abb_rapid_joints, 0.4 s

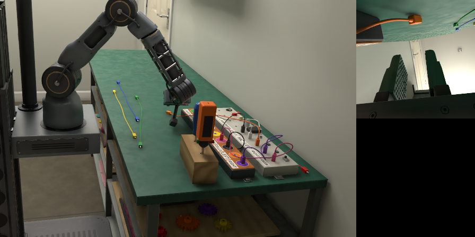R joints 16 32 113 65 71 36, 478 46 75, 9 86 -50, -99 11 0, 28. Torso joints 418. Base. Camera 41 -1372 576, 29 89 -36, 96 -28 8
MoveAbsJ [16.1,32.4,113.4,64.7,70.9,36.1], vmax, fine, tool0;
g_MoveTo 27.8;
Set_torso [417.9];
Set_base [0.0,0.0,0.0];

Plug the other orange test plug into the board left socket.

MoveAbsJ [15.2,32.7,117.9,70.6,66.2,32.7], vmax, fine, tool0;
Set_base [0.1,0.0,0.0];
